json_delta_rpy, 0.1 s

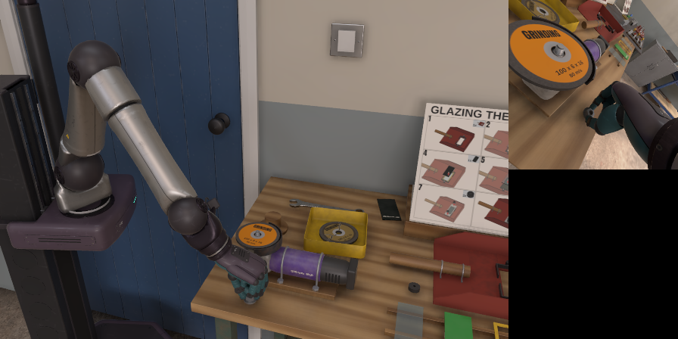R 506 -263 23, 0 0 -100, 100 -5 0, 4, tips 15 34 124, 16 62 124, 7 44 63, -10 42 57, -22 42 51. Base. Camera 577 -1032 735, -6 88 -47, 100 6 -2

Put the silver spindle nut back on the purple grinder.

{"arm": {"position": {"x": 0.0, "y": 0.1, "z": 15.3}, "rotation": {"roll": 0.0, "pitch": 0.0, "yaw": 1.9}, "grip": 0.00, "middle": {"middle_x": 0.0, "middle_y": 0.8, "middle_z": -1.0}, "ring": {"ring_x": -0.1, "ring_y": 1.1, "ring_z": -1.1}}}
